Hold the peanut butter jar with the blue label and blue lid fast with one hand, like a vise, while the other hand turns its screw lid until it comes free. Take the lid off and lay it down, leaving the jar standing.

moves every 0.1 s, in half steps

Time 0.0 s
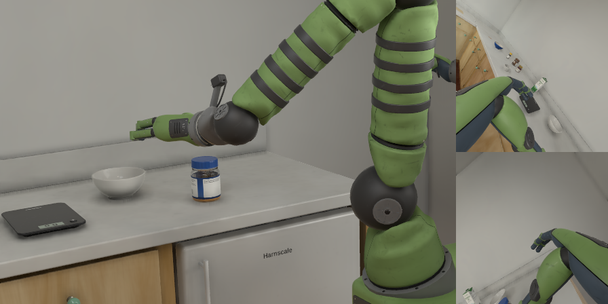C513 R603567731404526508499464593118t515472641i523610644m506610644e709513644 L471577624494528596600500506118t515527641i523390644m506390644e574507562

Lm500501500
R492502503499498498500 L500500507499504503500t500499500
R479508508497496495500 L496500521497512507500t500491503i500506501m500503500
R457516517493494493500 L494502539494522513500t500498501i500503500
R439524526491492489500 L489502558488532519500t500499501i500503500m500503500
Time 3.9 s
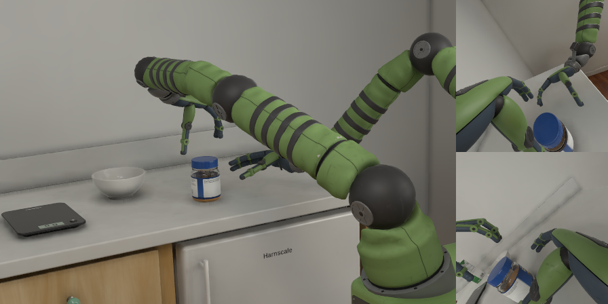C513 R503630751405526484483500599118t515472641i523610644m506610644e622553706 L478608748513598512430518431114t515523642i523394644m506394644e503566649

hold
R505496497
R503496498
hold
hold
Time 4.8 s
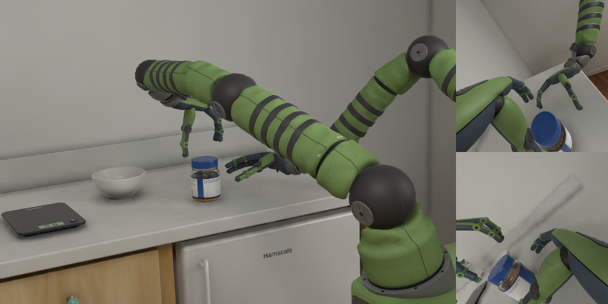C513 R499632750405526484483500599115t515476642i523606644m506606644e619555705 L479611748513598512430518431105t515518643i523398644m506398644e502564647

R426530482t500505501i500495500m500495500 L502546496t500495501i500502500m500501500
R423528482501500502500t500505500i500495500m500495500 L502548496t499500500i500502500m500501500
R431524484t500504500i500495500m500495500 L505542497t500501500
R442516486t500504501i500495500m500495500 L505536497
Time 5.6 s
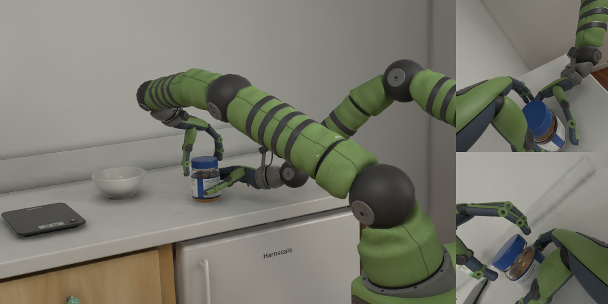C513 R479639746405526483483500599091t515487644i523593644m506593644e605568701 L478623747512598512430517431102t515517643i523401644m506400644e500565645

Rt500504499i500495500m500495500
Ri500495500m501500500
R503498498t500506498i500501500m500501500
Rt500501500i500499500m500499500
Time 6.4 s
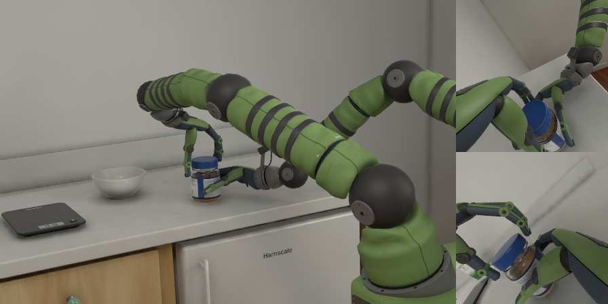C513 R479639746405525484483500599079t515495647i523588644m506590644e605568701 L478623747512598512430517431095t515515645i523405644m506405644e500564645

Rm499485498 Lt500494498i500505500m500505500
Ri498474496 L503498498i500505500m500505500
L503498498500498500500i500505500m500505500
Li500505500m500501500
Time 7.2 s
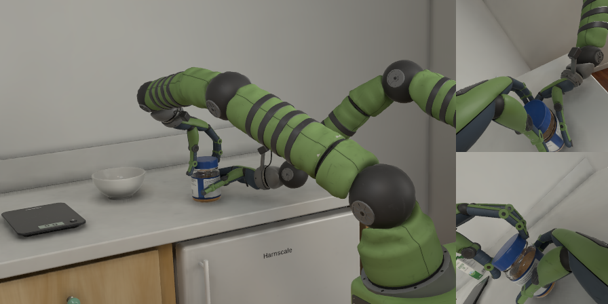C513 R479639746405525484483500599077t515496647i523588644m506589644e605568701 L478623747512598513431518429082t515508644i523412644m506412644e500563644

L505498497500478500500t501467505i498524496m500513497
L505498497500468500500i498524496m500514497
L505498497500462500500t504471504i497525496
Rt501527502m500486497 L505498497498456501500t506472504
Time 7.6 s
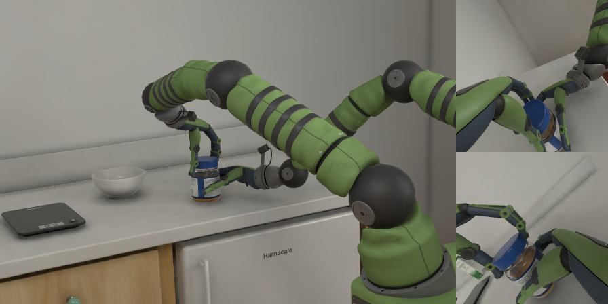C513 R479639746405525483482500598077t515496647i523588644m506589644e605568701 L479623747510598515443518420076t510503646i525412644m507412644e500555638

L505498497498448501500t509472504m499515497
L505498497499436503500
L507498496501424502500t511474503
L509498495499412503500
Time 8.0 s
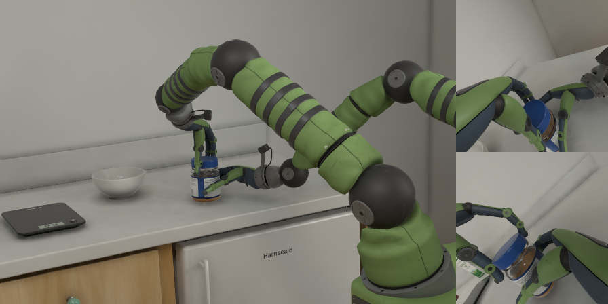C513 R479639746405525482481500598080t514493645i523588644m506590645e605568702 L479623746505598517471518406075t513502647i524412644m507412644e505544632

L511498495498410501500
L511498495498416501500
L510500496499424503500t501473503m500513498e610450533
L510500496499430503500e622462549
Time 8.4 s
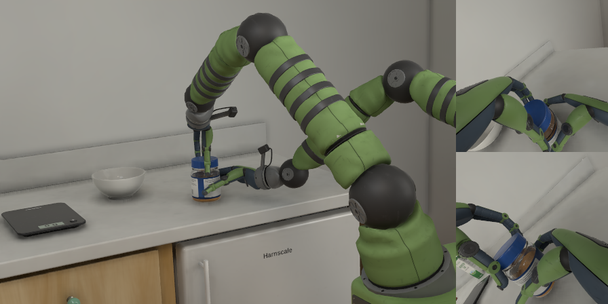C513 R479639746405525483482500598080t515493645i523588644m506589645e605568701 L480623746497598517520518404076t518503647i523412644m505413644e519532633

L509500499498434501500e637476566
L510500501498436501500e653492580
L508500502497432502500t500474503e671514594
L508500502497424502500
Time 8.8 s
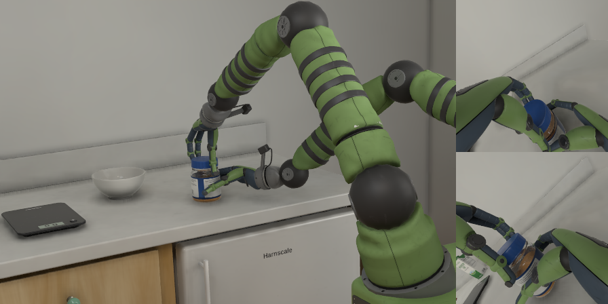C513 R479639746405525483483500598080t515493645i523588644m506589644e605568701 L480623746491598516555518418076t518503647i523412644m505413644e542529643

L508498502497418502500e690570610
L508498502497412502500
L507498503497408502500t499475502e644622604
Rt502529504m500486497 L508498505497404502500
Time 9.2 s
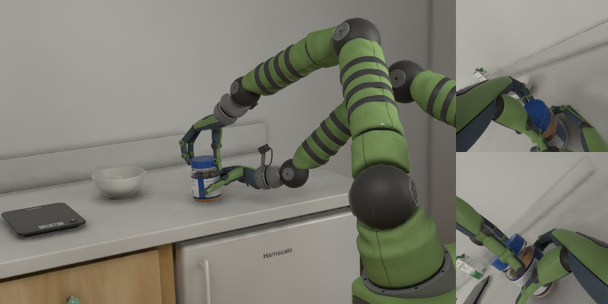C513 R479639746405525483483500599081t515493645i523588644m506590644e605568701 L481623746485598509587517454076t517503647i523412644m505413644e572542660

L509498506498400501500
L509498506498400501500
L506498506498404501500
L503498505498416501500
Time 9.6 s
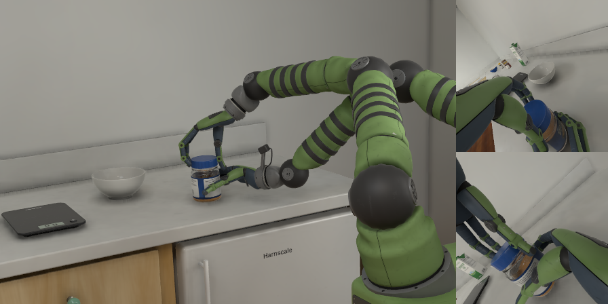C513 R479639746405526484483499599081t515493645i523588644m507590644e605568701 L482623747483599500598517509078t516505646i523412644m505413644e577564673

L501498502498432501500
L502498499498456501500
L502498496
hold
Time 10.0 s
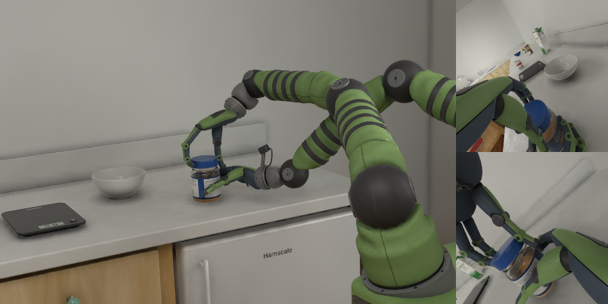C513 R479639746405526484483499599081t514493645i523588644m507590644e605568700 L482623748483598494591518538078t515505645i523412644m506413644e567575678

hold
hold
L501498497500500500500
Lt500474504
Rt504529504m499486497
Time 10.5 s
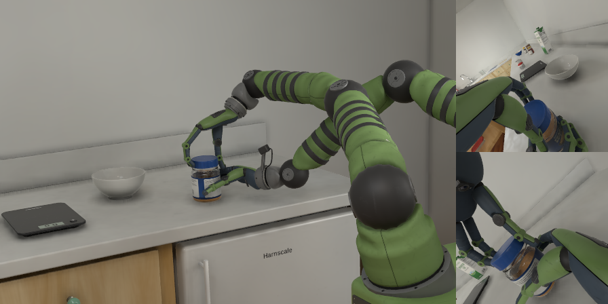C513 R479639746405525484483499599081t514493645i523588644m507590644e605568701 L482623748483598493590519539077t515504646i523412644m505413644e566575678

hold
Lt500480503i498520498m501510499
Lt500493501i499508499m500504499
L501498494501502497500t500501501i500499500m500499500
Lt500501500i500499500
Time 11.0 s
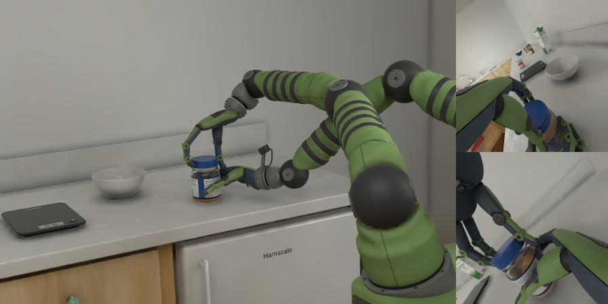C513 R479639746405525484483499599081t515492645i523588644m506590644e605568701 L482623748483598493590519539079t515506646i523412644m506412644e566575678

L501498494501504497500t500497500i500498500m500498500
Lt500500499i500498500m500497500
L501498497500504500500t500503500i500494500m500494500
L501498497500508500500t499511499i499488500m500489500
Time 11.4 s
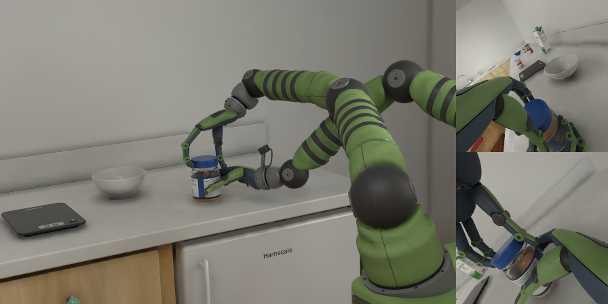C513 R479639746405525484483499599081t516492645i523588644m506589644e604568700 L482623748484598494591518538083t516507645i524409644m506410644e567574678

L501498497500514500500t499517496i500491500
L502496496500530500500t499513496
Rt501529505i498475496 L501496494500548500500t500505498
L499496491500572500500t500498500i500501499
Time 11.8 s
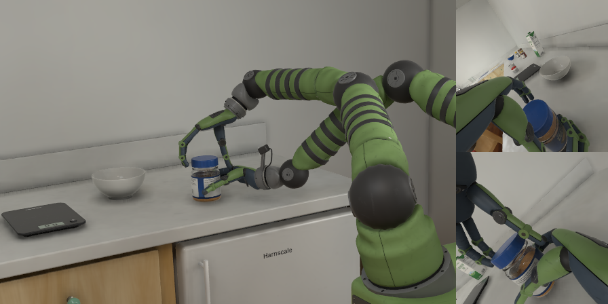C513 R479639746405525484483499599080t516493646i523588644m506589644e605568701 L482623747483598496596517524108t515523643i523399644m506400644e573569676

L500498488500590500500t500498500
L500498488500598500500t500498500
Rt500527503i499474496 L498500489501600502500
L496500490501596502500
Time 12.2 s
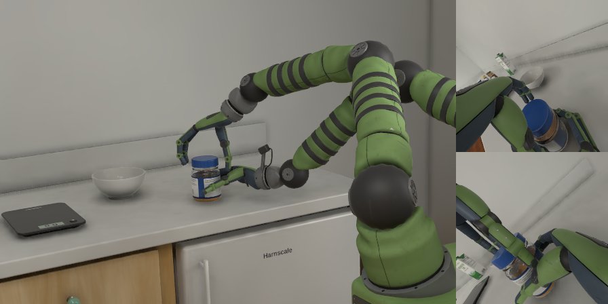C513 R479639746405525484483500599078t516495647i523588644m506589644e605568701 L481623746484599504594517471105t515519643i523400643m506399644e577550666

L498500492503594501500
L497498495502590499500
L495494496502582499500e323426400
L496490498502572499500
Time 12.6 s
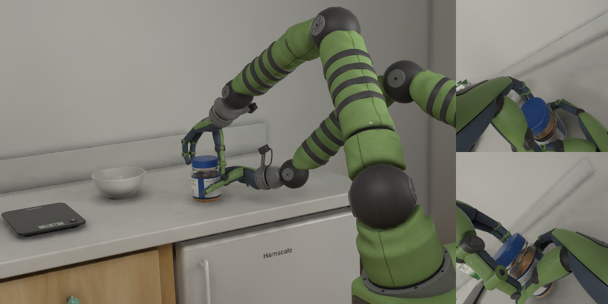C513 R479639746405525484483500599078t515495647i523588644m506589644e605568701 L481624746487599511570517431104t515519643i523400643m506399644e553532649

L496490498502564499500
L493490497502560499500e346502421
L492490498502560499500e356520431
L492490498502560499500e371532443
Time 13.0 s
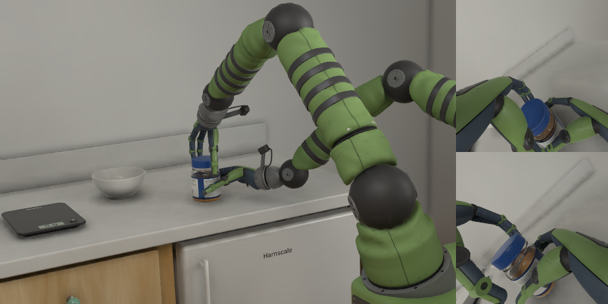C513 R479639746405525484483500599078t515495646i523588644m506589644e605568701 L480623746493599515535517408104t515519643i523400643m506399644e528530636

Rt501526503 L493492500502560499500e386542456
L493494500501568497500e391556468
L493496500501580497500
L491496501501592497500
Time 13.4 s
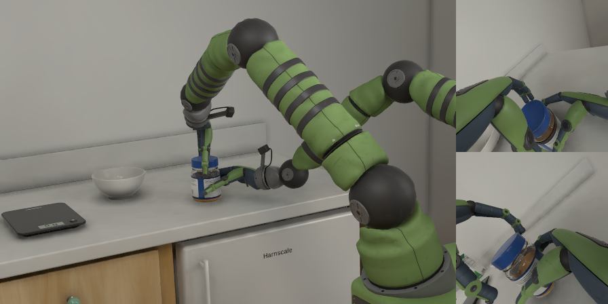C513 R479639746405525484483500599079t514494646i523588644m506589644e605568701 L480623746499599516497516401104t515519643i523400643m506399644e510537630

L489496502502598496500
L490496504501598497500
L492498503500588496500
L496500500499574498500
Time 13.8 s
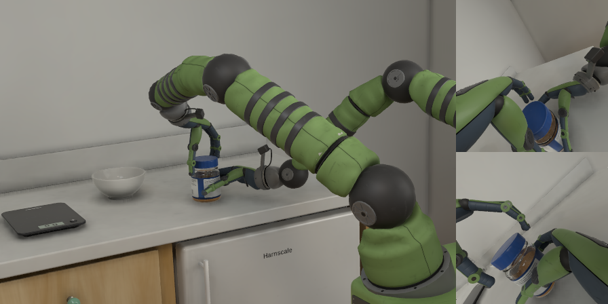C513 R479639746405525484483500599080t514494646i523588644m506589644e605568701 L479622747508599515445517418104t515519643i523400643m506399644e498556636

L496500498499546498500
hold
hold
L503498498
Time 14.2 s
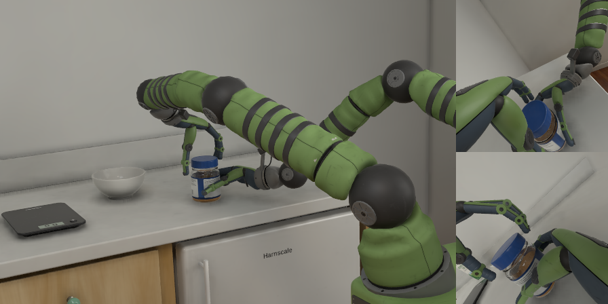C513 R479639746405525484483500599080t514493646i523588644m506589644e605568701 L478622747512599512429517431104t515519643i523400643m506399644e498566643

R502498499
Rt503527504i498475496m500486498
hold
Lt500497500i500505501m500503500
Lt500496500i500507501m500505500
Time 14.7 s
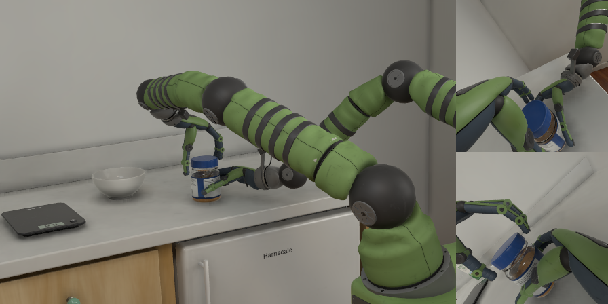C513 R479639746405525484483500599079t516494646i523588644m506589644e605568701 L478622747512599512430517431103t515518643i523401644m506400644e498566643

Lt500496502i500506500
R503498501 L502498499500498500500t500497501i500504500m500505500
Li500505500m500505500
Lt500496499i500505500m500505500
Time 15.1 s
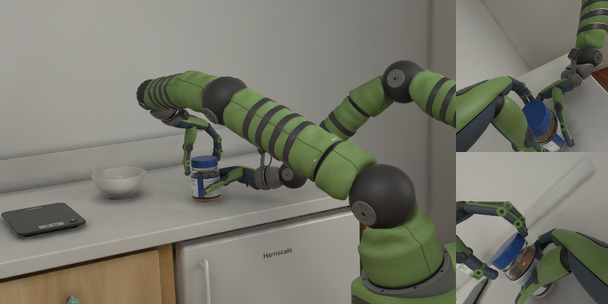C513 R479639746405525484483500599079t516494646i523588644m506589644e605568701 L478622747512599512430517431090t516514645i523409644m506408644e498566643

L504498500500498500500t499496499i500505500m500505500
Li500499500m500505500
L503498498500496500500t500495499m500505500
L503498498500490500500t501500500i500501500m500500499
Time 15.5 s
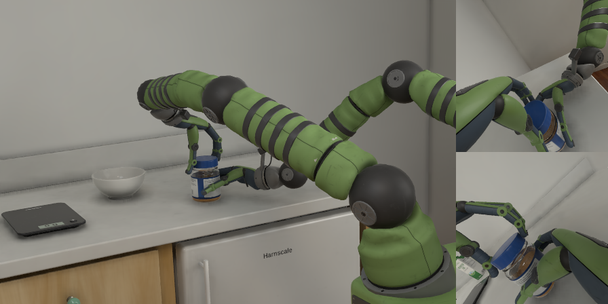C513 R479639746405525484483499599079t516494646i523588644m506589644e605568701 L478623747512598512431517429086t515511643i523409644m506411644e498565643

L503496498500480500500t500496502i499505500m500502499
Rt501525503 L505496497500462500500t500491503i499508499m500504499
L507496496501442502500t500489504i499508500m500505500e516414446
L509496492501420502500
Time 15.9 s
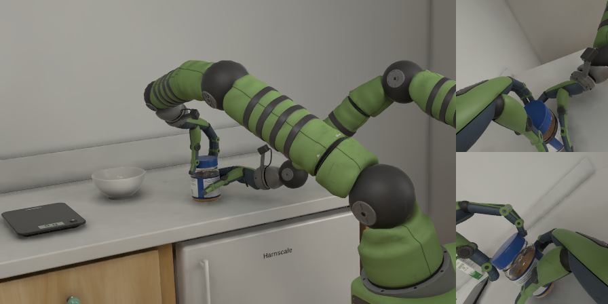C513 R479639746405525484483500599080t516493645i523588644m506589645e605568701 L479623747509599515450517415081t514508645i523412644m506412644e498557636

L512496493501404502500t501491502i499508499
L509498492500402500500t501493501m500505499
L510498494500404500500
L510498496501414502500
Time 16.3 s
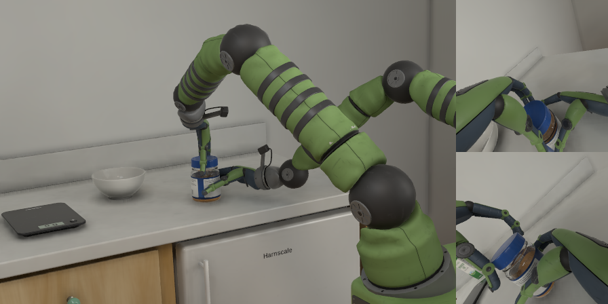C513 R479639746405525483483500599081t515492645i523587644m506589645e605568701 L480623746500599517503517401081t514509644i523412644m506412644e509538629

L508498497501424502500e611444535
L509498499499434503500e617460548
L507500500499438503500e628472562
L507500500498438501500
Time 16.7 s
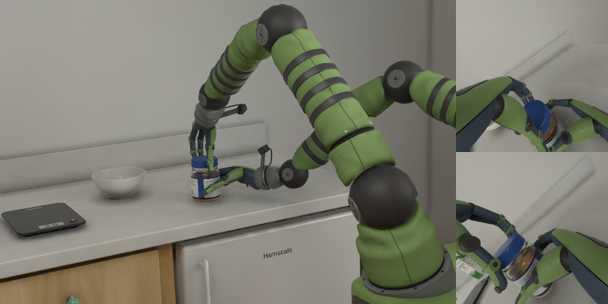C513 R479639746405525483483500599081t515492645i523587644m507589645e605568701 L480623746493598516541518411081t514508644i523412643m506412643e527530635

L507498500498436501500e659502585
L507498500498434501500
L508498502497430502500e667548595
L508498502497420502500e661572598
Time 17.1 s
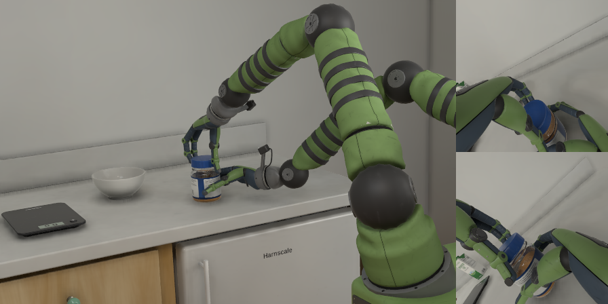C513 R479639746405525484483499599081t515492645i523587644m507589645e605568701 L481622746489599513572517433081t515508644i523412643m506412643e553531649

L508498505498410504500
L506498506498400504500e623622600
L507498507498394504500
L508498509498392501500
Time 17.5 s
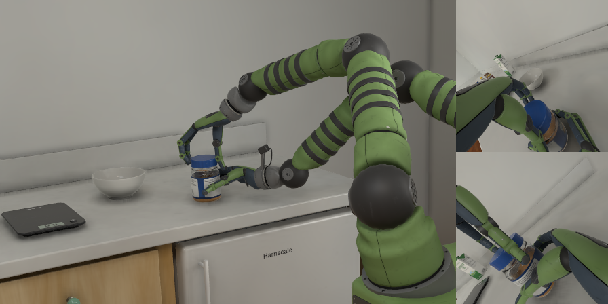C513 R479639746405525484483499599081t515492645i523587644m507589644e605568701 L481622747484599504597517483081t515509644i523412643m506413643e575548665

L507498507499396503500
R501498497 L506496506498408501500
L505494504498426501500
L503490501498454501500
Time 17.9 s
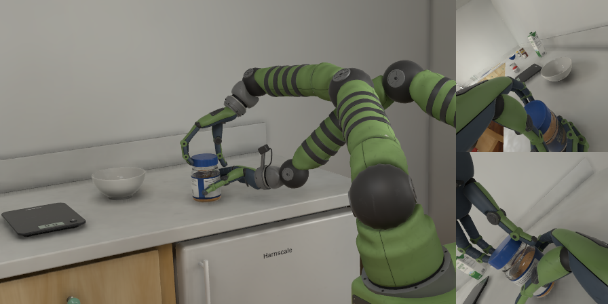C513 R479639746405526484483500599081t515492645i523587644m507589645e605568701 L482621748483598495593518533081t515509644i523412643m506413643e569568676

R501498497500500500500 L502488499
L502488496
hold
Lt499492502i500508500m500504500
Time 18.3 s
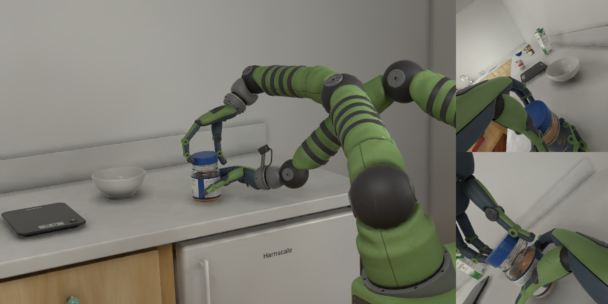C513 R479639746405526484483499599081t515492645i523587644m507589645e605568700 L482620748483598493591518538080t515508644i523412643m506413643e564571677

L502498499
hold
Rt502525504i498477496m499488498
Rt501512503i499489499m500494499 L502490499
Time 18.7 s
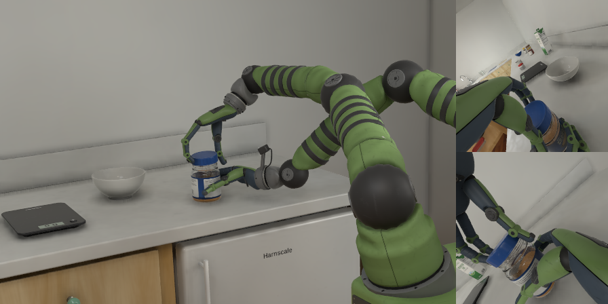C513 R479639746405526484483499599081t515492645i523588644m506589645e604568700 L482620748483598493591518538080t514508644i524413644m505413644e564571677

Rt500500501i501500500m501500500 L502480499
Rt500499501i500501500m500501500 L498462497502502499500t501494502
Rt500500499i500502500m500502500 L494448494501504497500
Rt500501499i500502500m500502500 L472444482501512494500
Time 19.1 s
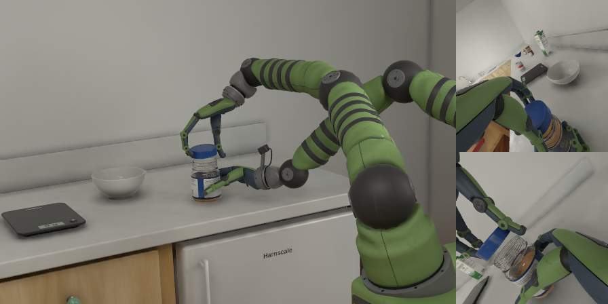C513 R479639746405526484483500599086t515489645i524590644m507591645e605568700 L481614748484599494591517537079t514508645i524413644m505414644e563569676

Rt500498499i500503500m500503500 L443454469500520493500
Rt500492499i500513499m500512499 L413480455501528490500
Rt500481495i499519499m499516499 L395506447503534489500
Rt500484496i499514499 L395538447503538489500e465460477
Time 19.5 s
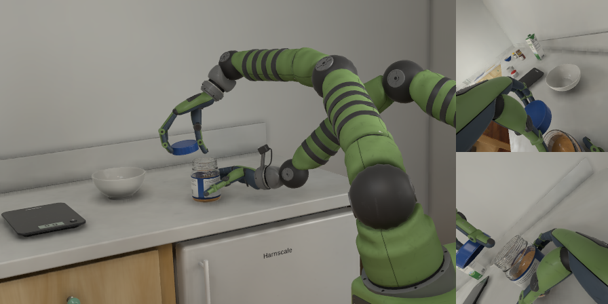C513 R479639746405526484483500599114t515477642i523607644m506605644e605568701 L467611741489599496597511521079t515508645i524413644m505414644e559560672

Rt500492498 L404566451503538489500
R528488504t500500501 L424592460503538489500
R573474511 L443610469503536489500
R610452519501500494500 L467612481503534489500
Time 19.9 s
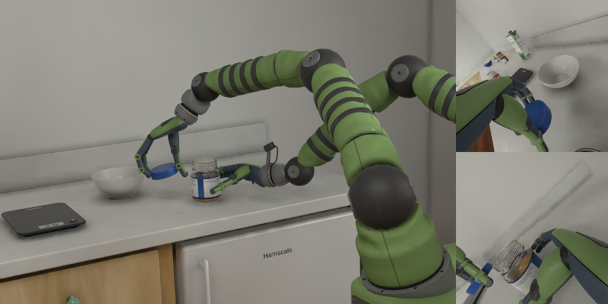C513 R486637747405526484484500599118t515474642i523609643m506608644e607565702 L454627735496600499600504499079t515508645i524413644m505414644e552556668

R626436518502500485500 L484602489502530492500
R621418517505500474500e590380482 L494582494503520493500
R610404514505500466500e586376461 L498564497
R589402511505498466500e574390452 L499544498502504499500
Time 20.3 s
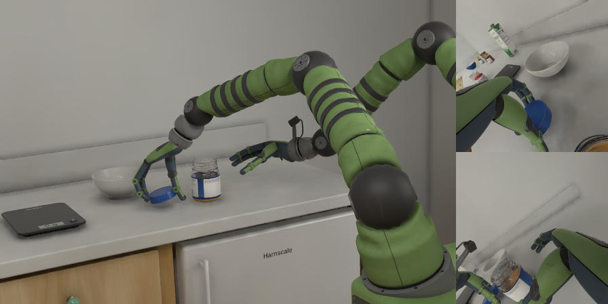C513 R506624751409540485484500599118t515474642i523609643m506608644e623546700 L452642734500600500599500488079t515508645i524413644m505414644e547557668

R566412508505498471500e559416454 L502530499
R540438504504500479500e537448468 L502516499
R520464502e518476484
Re507492496
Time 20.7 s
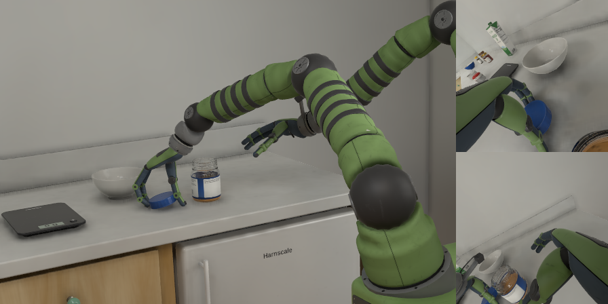C513 R513615751414550486484500599118t515474642i523609643m506608644e631534694 L452644734499600500599501487080t515508645i524413644m505414644e547558669

R502496499
L502502499
Lt501494501i499507500m501501500
hold
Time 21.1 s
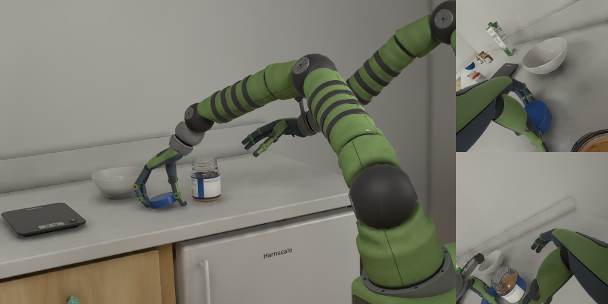C513 R513615752415550486484500599118t515474642i523609643m506608644e631534694 L452644734499600500599501487081t515509644i524413644m506414644e547558669

hold
R499498498
hold
hold
R501498497
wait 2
Li499506500
Lt500497501i499503500m500501500
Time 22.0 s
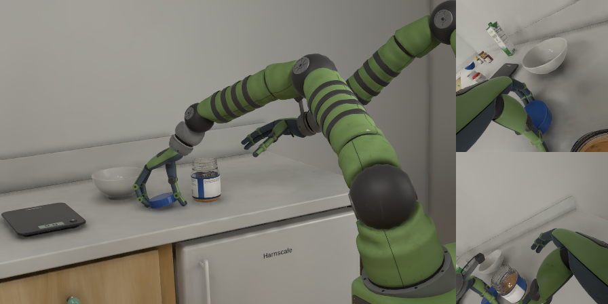C513 R512615751415550486484500599118t515474642i523609643m506608644e631534693 L452644734499600500599501487081t515509644i524413644m506414644e547559669

L503502498t500501500i501500500m500499500
L505502497t500502502i500499500
R501498497 Lt501497501i500498500m500498500
R501498497 L506496499t500502500i500498500m500497500
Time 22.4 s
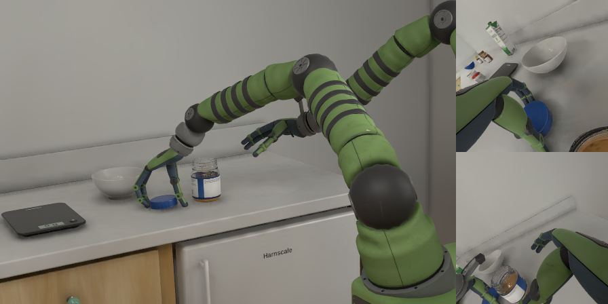C513 R512615751415550486484500599118t515474642i523609643m506608644e631534693 L453645734499600500599501487084t515511645i524412644m506413644e547558669

L505496497t500500499i500496500m500496500
L503486498t500509499i500488500m500487500
L503474498t500518496i500484500m500484500
L502452496
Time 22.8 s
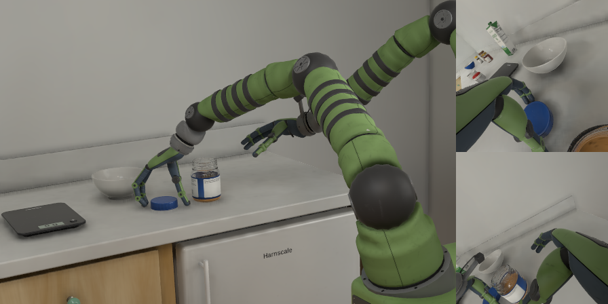C513 R512615751415550486484500599118t515474642i523609643m506608644e631534693 L453643734500600500599500487105t515519644i524399644m506399644e548557668

L502436496504500502500t500507498
L505420490512500509500t500499501i499499500
L509410485522500517500
L515404479528500523500t500498501
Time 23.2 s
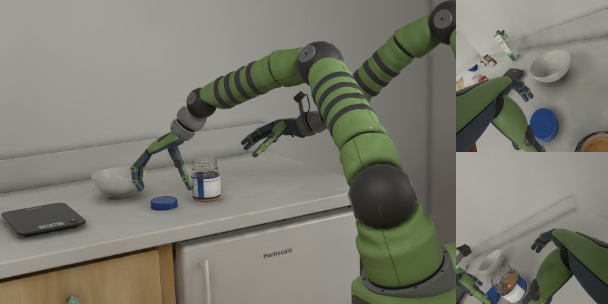C513 R512615751415550486484500599118t515474642i523609643m506608644e631534693 L454632733496600506599505488116t515525642i523394644m506394644e552550665

L518402475531500523500
L520406471532500525500
L523410469531500523500
L523422469527500521500
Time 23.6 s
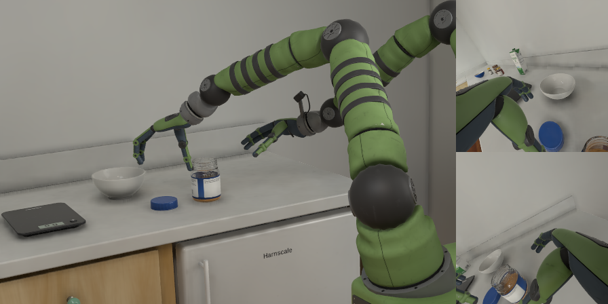C513 R512615751415550486484500599118t515474642i523609643m506608644e631534693 L456615730482595524597521490115t515524642i523394644m506394644e564539658

L522436470522500517500
L518454475517500513500
L515466482512500509500
hold
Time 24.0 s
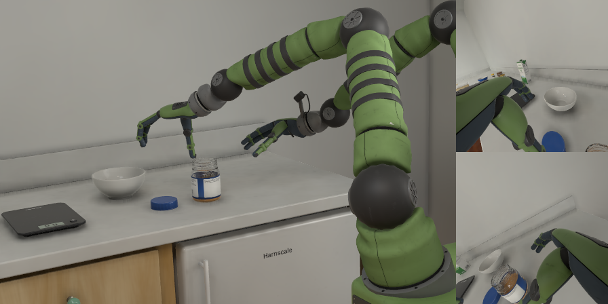C513 R512615751415550486484500599118t515474642i523609643m506608644e631534694 L458606726474590535595530493115t515524642i523394644m506394644e573534653

L506490494502498503500
L502496496501498502500
hold
hold
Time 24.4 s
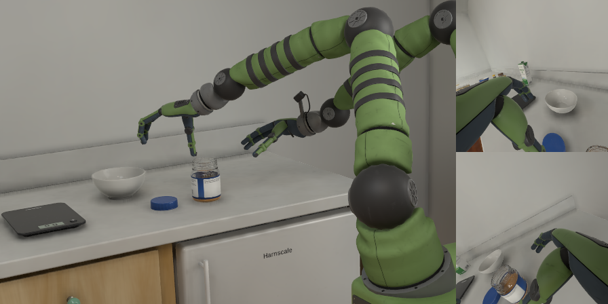C513 R512615751415550486484500599118t515474642i523609643m506608644e631534694 L459605726472589536595532494115t515524642i523394644m506394644e575534653

hold
hold
hold
hold
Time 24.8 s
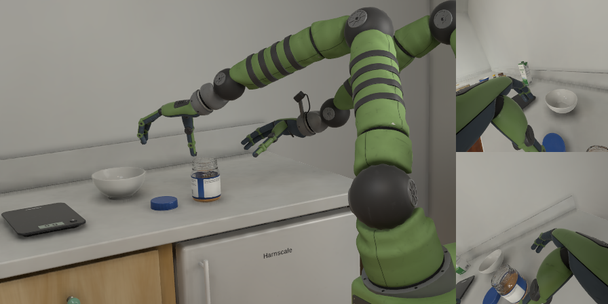C513 R512615751415550486484500599118t515474642i523609643m506608644e631534693 L459605726472589536595532494115t515524642i523394644m506394644e575534653

hold
hold
hold
hold
